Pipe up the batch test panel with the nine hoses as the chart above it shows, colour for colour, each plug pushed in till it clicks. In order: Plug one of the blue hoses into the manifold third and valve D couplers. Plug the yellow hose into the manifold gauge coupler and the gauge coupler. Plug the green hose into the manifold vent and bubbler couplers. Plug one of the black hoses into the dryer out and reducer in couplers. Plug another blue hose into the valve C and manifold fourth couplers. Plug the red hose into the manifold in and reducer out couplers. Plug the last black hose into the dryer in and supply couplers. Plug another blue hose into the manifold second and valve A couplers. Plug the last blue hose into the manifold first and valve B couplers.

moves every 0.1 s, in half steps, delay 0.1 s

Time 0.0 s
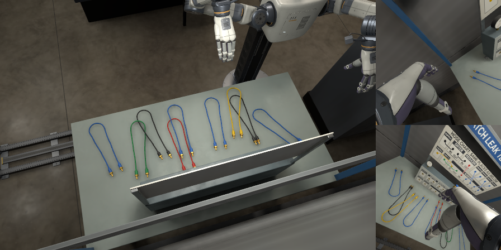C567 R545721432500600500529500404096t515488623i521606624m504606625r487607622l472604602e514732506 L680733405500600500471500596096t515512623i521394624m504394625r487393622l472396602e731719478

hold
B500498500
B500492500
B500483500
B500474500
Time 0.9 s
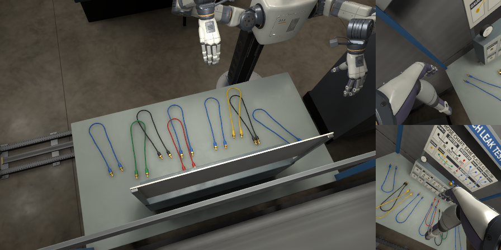C567 R527721428500600500528500404096t515488623i521606624m504606625r487607622l472604602e499732502 L662733400500600500472500596096t515512623i521394624m504394625r487393622l472396602e716719474

B500442500
B500438499
B500435499
B500433499
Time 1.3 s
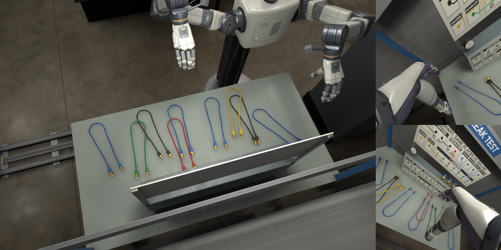C567 R502721420500600500528500404096t515488623i521606624m504606625r487607622l472604602e475732495 L637733393500600500472500596096t515512623i521394624m504394625r487393622l472396602e692719466

B500431499
B500430499
B500431499
B500433499
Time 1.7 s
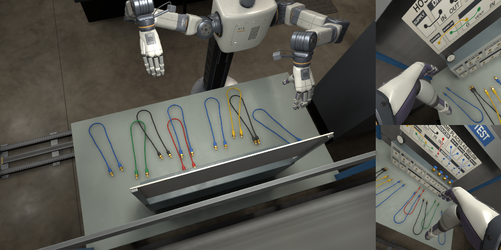C567 R472721412500600500528500404096t515488623i521606624m504606625r487607622l472604602e446732487 L607733384500600500472500596096t515512623i521394624m504394625r487393622l472396602e662719458

B500437500
B501440500
B501446499
B500451499
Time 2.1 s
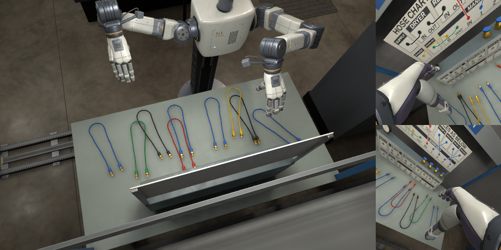C567 R445721404500600500528500404096t515488623i521606624m504606625r487607622l472604602e418732479 L580733376500600500472500596096t515512623i521394624m504394625r487393622l472396602e635719449

B500457499
B500464500
B500471500
B500480500
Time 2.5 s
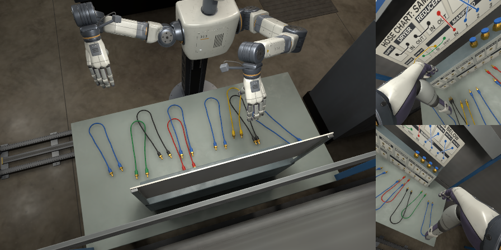C567 R427721399500600500528500404096t515488623i521606624m504606625r487607622l472604602e400732474 L562733371500600500472500596096t515512623i521394624m504394625r487393622l472396602e616719444

B500489500
hold
hold
hold
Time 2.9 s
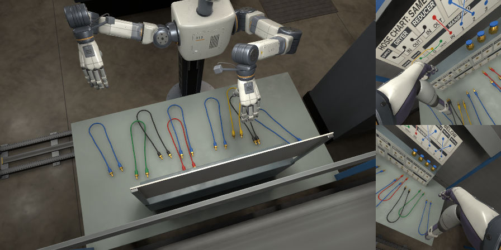C567 R423721398500600500528500404096t515488623i521606624m504606625r487607622l472604602e394732472 L558733370500600500472500596096t515512623i521394624m504394625r487393622l472396602e610719442

hold
hold
hold
hold
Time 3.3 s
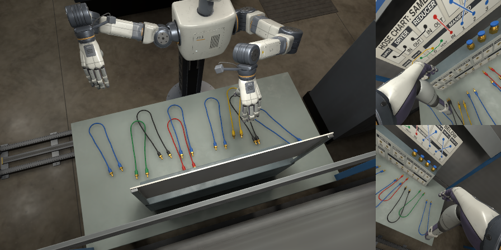C567 R424721398500600500528500404096t515488623i521606624m504606625r487607622l472604602e394732472 L559733370500600500472500596096t515512623i521394624m504394625r487393622l472396602e611719442

hold
hold
R500506500e500506500 L500506500e500506500
R498522501e500522500 L498522501e500522500
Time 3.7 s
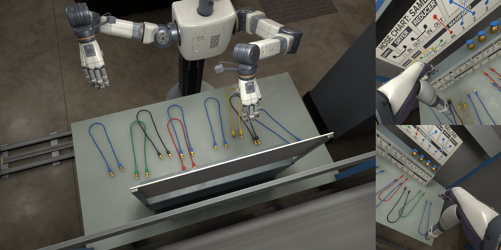C567 R424721398500600500528500404096t515488623i521606624m504606625r487607622l472604602e394732472 L559733370500600500472500596096t515512623i521394624m504394625r487393622l472396602e611719442

R500536500e500536500 L500536500e500536500
R499540498e500540500 L499540498e500540500
R499534498e501532502 L501534498e498534501
R500520500 L500520500e498520501
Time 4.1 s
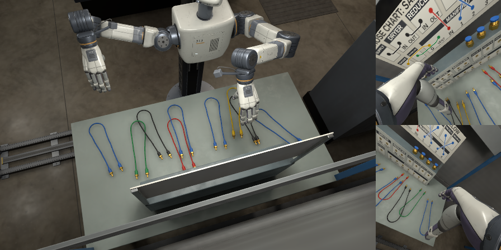C567 R424728398500600500528500404096t515488623i521606624m504606625r487607622l472604602e394738472 L559741370500600500472500596096t515512623i521394624m504394625r487393622l472396602e611726442

hold
hold
hold
hold
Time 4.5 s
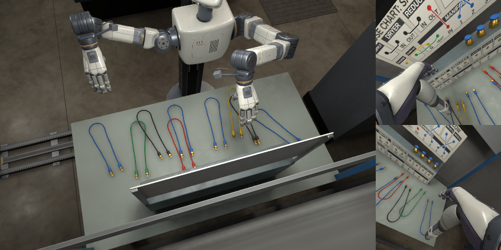C567 R424730398500600500528500404096t515488623i521606624m504606625r487607622l472604602e394741472 L559742370500600500472500596096t515512623i521394624m504394625r487393622l472396602e610728442

hold
Lm500503500
Li498500500m500520498r500513502l500503502
Li496500500m500547483r500540494l502524507
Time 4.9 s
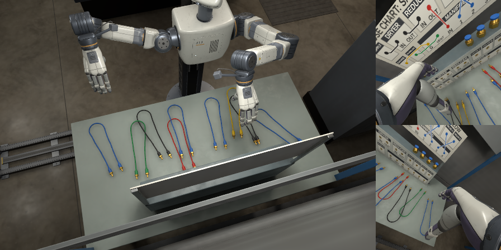C567 R424730398500600500528500404096t515488623i521606624m504606625r487607622l472604602e394741472 L559742370500600500472500596096t515512623i521394624m504394625r487393622l472396602e611728442

Li495500500m502556459r502561468l506556494
Lm502540454r503552450l507561465
Li498500500m502516467r502525454l504539454
Lr501505474l502510464
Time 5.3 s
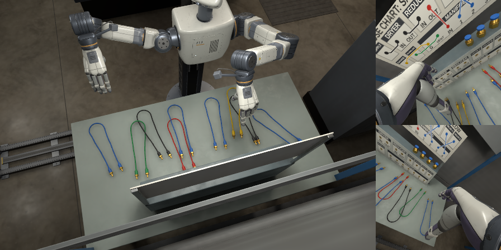C567 R424730398500600500528500404096t515488623i521606624m504606625r487607622l472604602e394741472 L559742370500600500472500596072t515512623i516396624m506455583r490459583l478459585e611728442

Lm500501495l500500488
Ll501500498
Rm500497500 Lm500500499r500500498l501500498
Ri498500500m500480498r500487501l500497502 Ll501500498
Ri496500500m501453483r500460494l502476507
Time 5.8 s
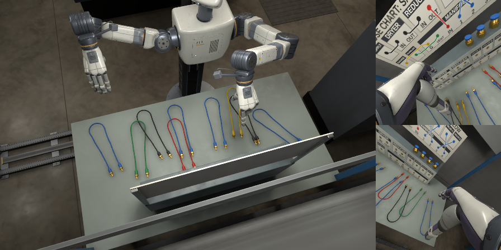C567 R424730398500600500528500404096t515488623i521606624m504606625r487607622l472604602e394741472 L559742370500600500472500596072t515512623i516395624m506457574r490460567l479462563e611728442

Ri495500500m502444459r502439468l506444494 Ll500500499
Rm502460454r503448451l507439465
Ri498500500m501484467r502475452l504461454
Rm501497486r501495473l502490464 Ll500499499
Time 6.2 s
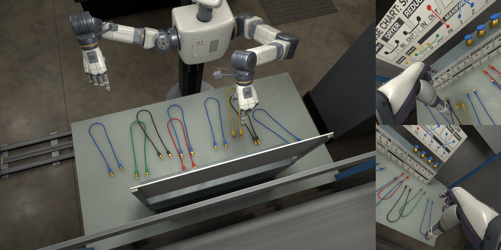C567 R424730398500600500528500404073t515488623i516605624m505547589r489545593l477549597e394741472 L559742370500600500472500596072t515512623i516395624m506456574r490460566l479462561e611728442

Rl500500488
Rl501500498
Rl501500498
Rl501500498 L497498497498502499500
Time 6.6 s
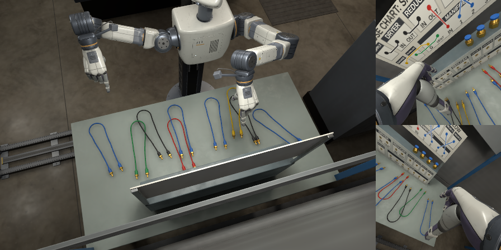C567 R424730398500600500528500404072t515488623i516605624m506544575r490540567l479538563e394741472 L559742370500600500472500596072t515512623i516395624m506456574r490460566l479461560e611728442

L493498490493506498500
Rl500500499 L489498484488510495500
L486498479483512492500
L480494473479516492500
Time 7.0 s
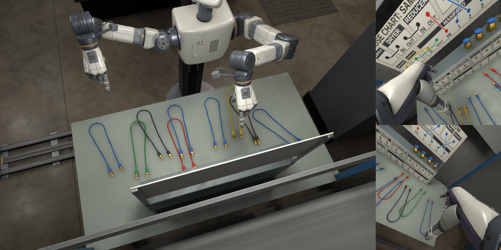C567 R424730398500600500528500404072t515488623i516605624m506544575r490540566l479538561e394741472 L557742367503600494477507597072t515512623i516395624m506456574r490460566l479461560e610728442

Rl500501499 L474492468476520490500
L467488466471524487500
L461486465468530482500e498498501
L453482468465534479500
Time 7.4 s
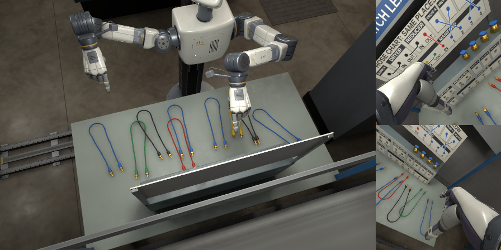C567 R424730398500600500528500404072t515488623i516605624m506544575r490540566l479539560e394741472 L551740360509596474495526596072t515512623i516394624m506456574r490460566l479461560e609729441

L444480472460538478500
L433478478457542475500e499504496
L423478485454546472500e497502497
L411480494453552466500e497504497
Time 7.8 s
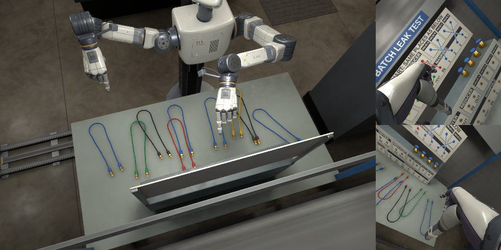C567 R424730398500600500528500404072t515488623i516605624m506544575r490540566l479539560e394741472 L538734353513582444529551581072t515512623i516394624m506456574r490460566l479461560e609729441

L405480509450556464500e499506496
L418470518448556465500e508508500
L453450518443550469500e529510506
L498426515438542474500e552514514
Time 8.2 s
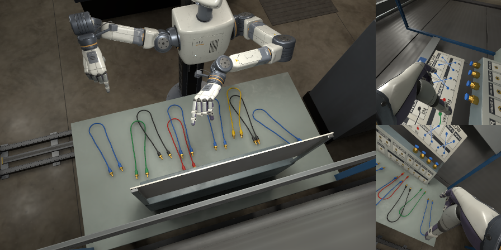C567 R423730398500600500528500404072t515488623i516605624m506544575r490540566l479539560e394741472 L519727354503552415569561540072t515512623i516394624m506456574r490460566l479461560e608730440

L533414520435538475500e567516522
L547420532433536469500e573520529
L541442547435534461500e570518532
L521470558433534447500e559514531
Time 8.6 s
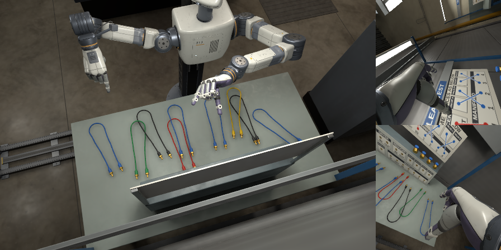C567 R424730398500600500528500404072t515488623i516605624m506544575r490540566l479539560e394741472 L524709359483509402586550490072t515512623i516394624m506456574r490460566l479461560e621733445

L498506571431536433500
L486542575432536424500
L492568573437534418500e532500526
L506588565442532415500e530502525
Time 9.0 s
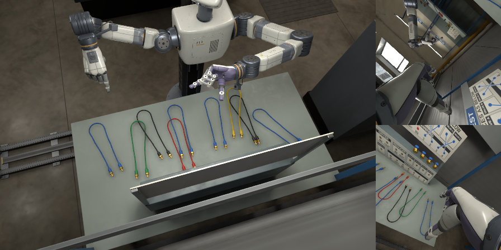C567 R424730398500600500528500404072t515488623i516605624m506544575r490540566l479539560e394741472 L522712375454477414589489455072t515512623i516394624m506456574r490460566l479461560e631734451

L524604555446532414500e528500525
L541612547452530414500e527498528
L559618537458528412500e525496528
L576616526464524412500e522498527
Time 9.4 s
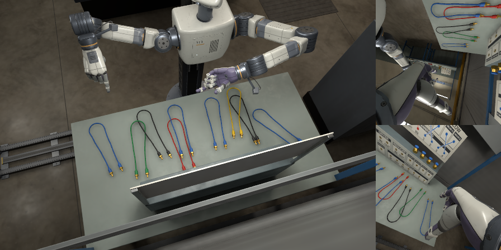C567 R424730398500600500528500404072t515488623i516605624m506544575r490540566l479539560e394741472 L527735388424487437549424457072t515512623i515394624m506456574r490460566l479461560e637734457

L592608517469522415500e522500525
L603598512474518418500e520498525
L612584507481514420500e517496524
L618570504486510423500e517498522
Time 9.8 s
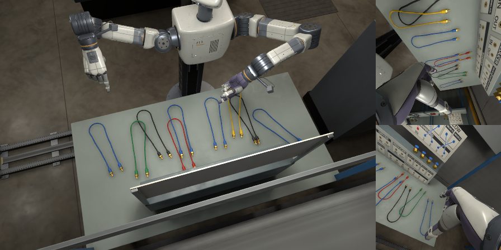C567 R424730398500600500528500404072t515488623i516605624m506544575r490540566l479539560e394741472 L547759392418525449488404474072t515512623i516394624m506456574r490460566l479461560e643735463

L620556503489508426500e514498521
R500500500 L616542504491506434500e514500521
L610530506495502439500e512498519
L604520506497500445500e511500518
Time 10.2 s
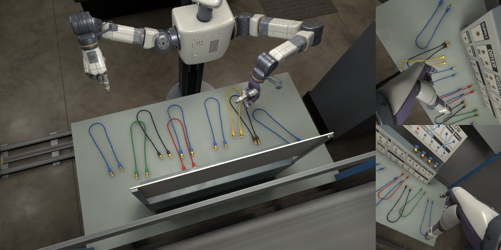C567 R424730398500600500528500404072t515488623i516605624m506544575r490540566l479539560e394741472 L573772393436559450441421483072t515512623i516394624m506456574r490460566l479461560e646735467

L591510507499498452500e508500514
L581504508499496459500e508500512
L569500507498496465500e507500510
L556498507500496471500e504500507
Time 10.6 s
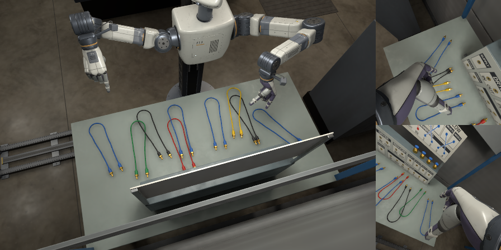C567 R424730398500600500528500404072t515488623i516605624m506544575r490540566l479539560e394741472 L593775395460576449418445484072t515512623i516394624m506456574r490460566l479461560e649736471

L543498506502496477500e504500505
L531498506501496483500e501498504
L518498503e501500502
L506498500499498496500
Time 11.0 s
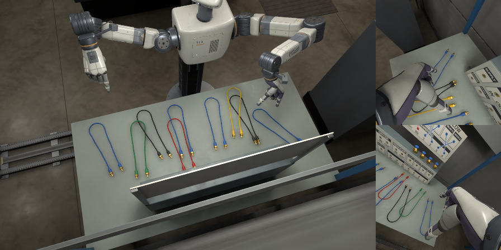C567 R424730398500600500528500404072t515488623i516605624m506544575r490540566l479539560e394741472 L602775396473581449411459481072t515512623i516394624m506456574r490460566l479461560e650736473

hold
hold
hold
hold
R503502495499500498500
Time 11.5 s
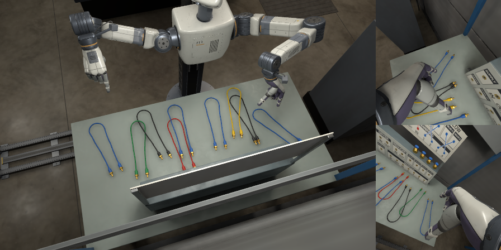C567 R424730398500600500528500404072t515488623i516605624m506544575r490540566l479539560e394741472 L603775396474581448411459481072t515512623i516394624m506456574r490460566l479461560e650736473

R505504490497500497500
R508508483494498493500
R510510478493498492500e496514495
R513514471493496490500e496514495
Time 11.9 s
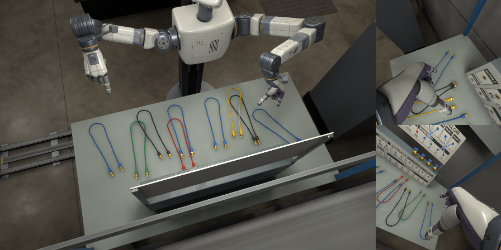C567 R425731396503600497528496404072t515488623i516605624m506544575r490540566l479539560e394742471 L603775396474581448411459481072t515512623i516394624m506456574r490460566l479461560e650736473

R518514468490496486500e495518491
R522516462489496484500e494524487
R527516457487496483500e494528485
R532518453486496479500e494532485
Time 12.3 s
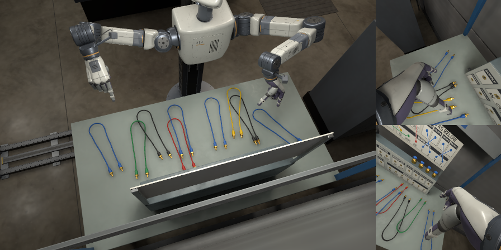C567 R430734388514599491530487406072t515488623i516605624m506544575r490540566l479539560e393746470 L603774396474581448411459481072t515512623i516394624m506456574r490460566l479461560e650736473

R538516452485494475500e494536481
R546514449484492473500e496536478
R553512447483492471500e498538471
R562512447482492468500e499542469
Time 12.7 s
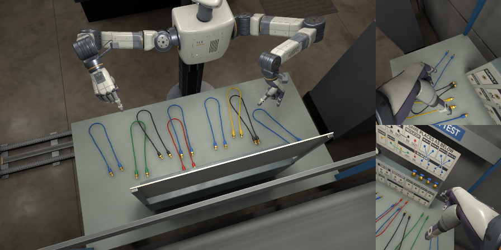C567 R439737377532593481531471410072t515488623i516605624m506544575r490540566l479539560e392753465 L603775396474581448411459481072t515512623i516394624m506456574r490460566l479461560e650736473

R570508448480492466500e501544466
R575502451481490464500
R583496455480488460500
R590492459481488457500
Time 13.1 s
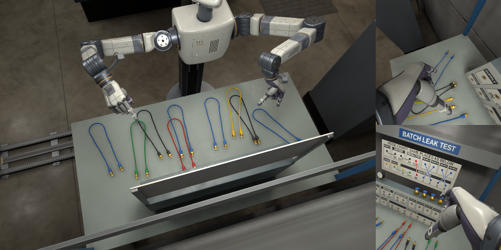C567 R456738366556578472527451417072t515488623i516605624m506544575r490540566l479539560e392762458 L603774396474581448411459481072t515512623i516394624m506456574r490460566l479461560e650735473

R596488464480488458500
R600488463476488461500e521542444 Le501500502
R601490460472490467500e525538441
R605492461460492476500e533542434 L500500500
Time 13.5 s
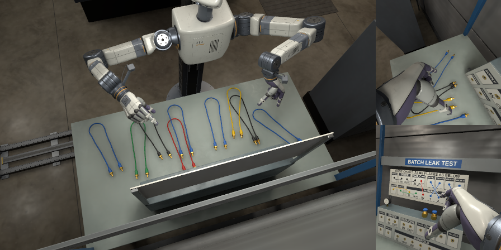C567 R477735358578554468517432429072t515488623i516605624m506544575r490540566l479539560e395771448 L603775396474581448411459481072t515512623i516394624m506456574r490460566l479461560e650735473

R613502459446498486500e548548422
R619504466434502496500e558548419
R617498481428504502500e561538424
R610488498424508505500e557528431
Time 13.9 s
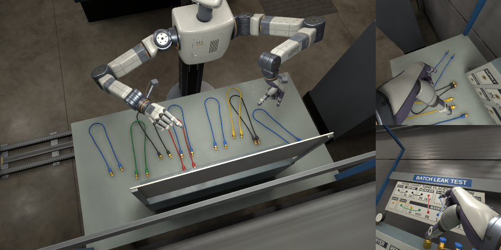C567 R502733349582531452513408463072t515488623i516606624m506544575r490540566l479539560e405780431 L603775396474581448411459481072t515512623i516394624m506456574r490460566l479461560e650735473

R597478512425508507500e555514445
R586474525426508511500e547502453
R583474534425506513500e547494455
R586480544425502513500
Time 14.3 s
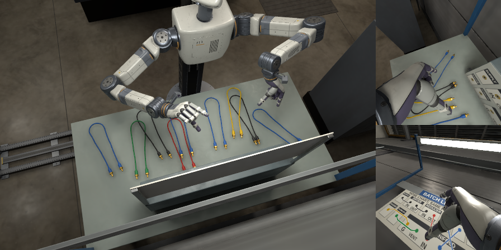C567 R520728351578508438518402509072t515488623i516606624m506544575r490540566l479539560e417784419 L603775396474581448411459481072t515512623i516394624m506456574r490460566l479461560e650735473

R589490557425498515500
R591498571424494518500
R592510582423490520500e546472466
R593524590421486521500e549472467
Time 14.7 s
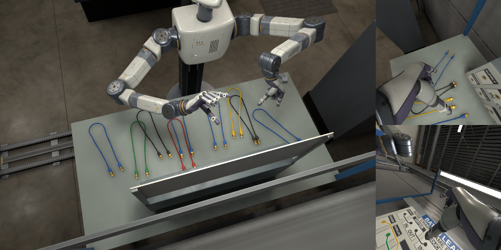C567 R542725366580480444528430566072t515488623i516606624m506544575r490540566l479539560e426779410 L603775396474581448411459481072t515512623i516394624m506456574r490460566l479461560e650735473

R590536597419480523500e549466469
R585548607418474526500
R576558611420468527500
R564568613421462529500
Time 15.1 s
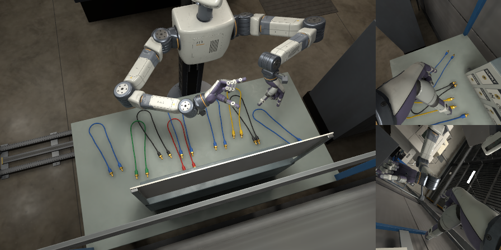C567 R561733389591469474522486596072t515488623i516606624m506544575r490540566l479539560e436773404 L603775396474581448411459481072t515512623i516394624m506456574r490460566l479461560e650735473

R551580606420460533500e557446480
R537592591421460537500
R522600571424460541500
R508602548425462542500e555436495
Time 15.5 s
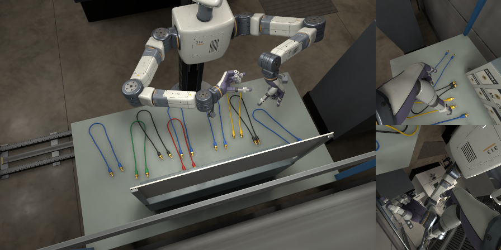C567 R571752412598490516490544589072t515488623i516606624m506544575r490540566l479539560e448761400 L603775396474581448411459481072t515512623i516394624m506456574r490460566l479461560e650735473

R496600524428466546500e554440499
R486592502428472548500e551438504
R478580481432476547500e548440507
R471566465436480545500e545444510
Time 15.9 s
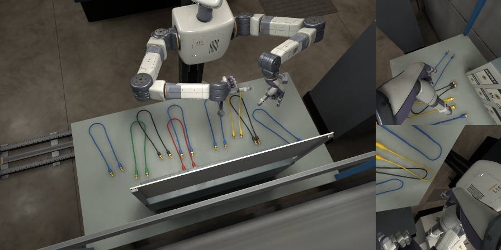C567 R569775416588535533452573550072t515488623i516606624m506544575r490540566l479539560e459749399 L603775396474581448411459481072t515512623i516394624m506456574r490460566l479461560e650735473

R467550451438484545500e544444514
R465534443440488544500e540444517
R464518442444492543500e539450518
R466504441447494540500e536456517
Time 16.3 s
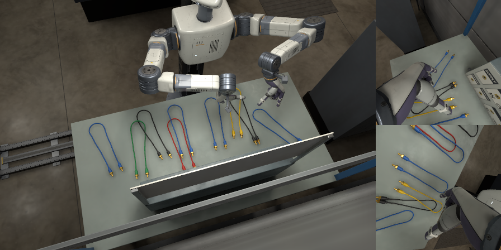C567 R561786405566573517425566510072t515488623i516606624m506544575r490540566l479539560e467737402 L603775396474581448411459481072t515512623i516394624m506456574r490460566l479461560e650735473

R468492440450496535500e532460518
R471484444453498532500e528462519
R473478450456500529500e526466519
R477472457462502526500e524470518
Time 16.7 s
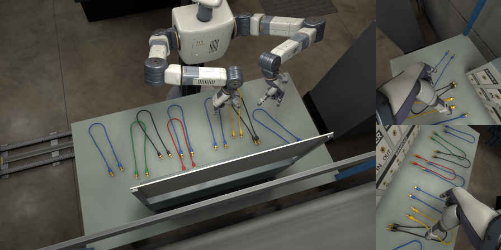C567 R553784391545589489411543488072t515488623i516606624m506544575r490540566l479539560e474728406 L603775396474581448411459481072t515512623i516394624m506456574r490460566l479461560e650735473

R479470464467502522500e520474517
R483472470472502518500e517480514
R486474475475502515500e514484513
R490478480481502512500e513488509
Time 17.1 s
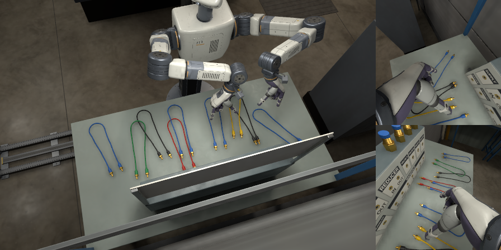C567 R549779383532590469406527481072t515488623i516606624m506544575r490540566l479539560e478723409 L603775396474581448411459481072t515512623i516394624m506456574r490460566l479461560e650735473

R492484488486502510500
R494490493492502507500
R497496497
R499498498
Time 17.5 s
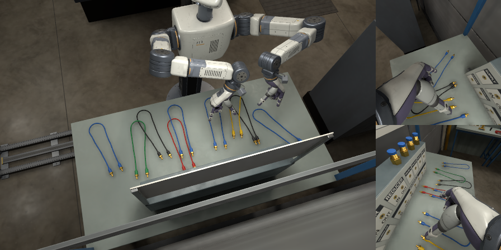C567 R546775379524588459404517480072t515488623i516606624m506544575r490540566l479539560e480721411 L603775396474581448411459481072t515512623i516394624m506456574r490460566l479461560e650735473

hold
hold
hold
R504538491499500504500t500511501i500489501e518496505
R505576482498502509500e533508499
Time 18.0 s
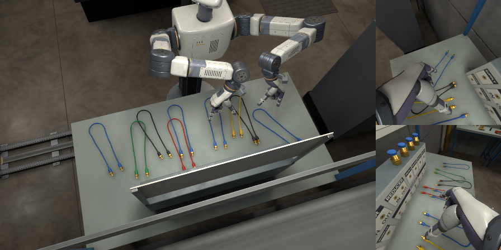C567 R546775379524588459404517480072t515488623i516606624m506544575r490540566l479539560e480720411 L603775396474581448411459481072t515512623i516394624m506456574r490460566l479461560e650735473

R506592477497504511500t500513501i500487500
R506594477497504511500t500510497i499487489
R506590477498504509500t500511491i500486484
R504590478498504509500t501513483i501489484
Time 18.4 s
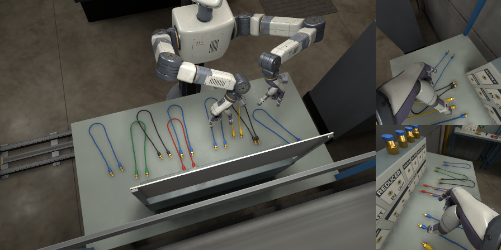C567 R547793375517589457402510482049t515502624i515588623m506544575r490540566l479539560e488725409 L603775396474581448411459481072t515512623i516394624m506456574r490460566l479461560e650735473

R504590478496502509500t501509485i502490491e535560477
R505592480497502511500t501511490i502489497
R504590484498502509500t500511497i500495500
R503586489499502504500t501510499i500495500
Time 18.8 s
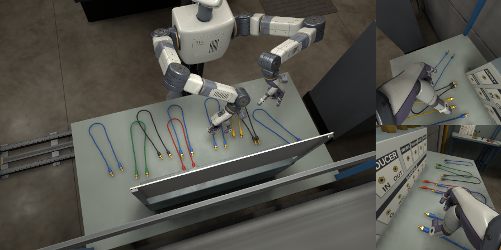C567 R548812370509589455401502484027t517516607i517573607m506544575r490540566l479539560e496738404 L603774396474581448411459481072t515512623i516394624m506456574r490460566l479461560e650735473

R501572496t500502499
R500554500t500499500
R498528501t500499500i500499500
hold
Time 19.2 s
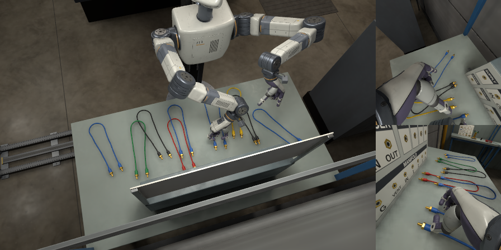C567 R548828369507589455401500485017t517524606i517568607m506544575r490540566l479539560e500748402 L603775396474581448411459481072t515512623i516394624m506456574r490460566l479461560e650735473

Rt500504499i501495499m500500498r500500499l500500499
Rt500502500i500499500m500500499r500500499l501500500
Rt500505499i500496499m500500499r500500499l500500499
Rt500500501i499502501m500500501r500500501l500500501
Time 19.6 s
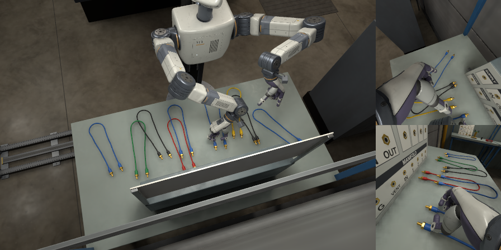C567 R548829369507589455401500485014t517526606i518565607m506544574r490540566l479539559e500748402 L603775396474581448411459481072t515512623i516394624m506456574r490460566l479461560e650735473

R498504499
R486524487
R474546476i500501500e476546482
R477548479e480550483
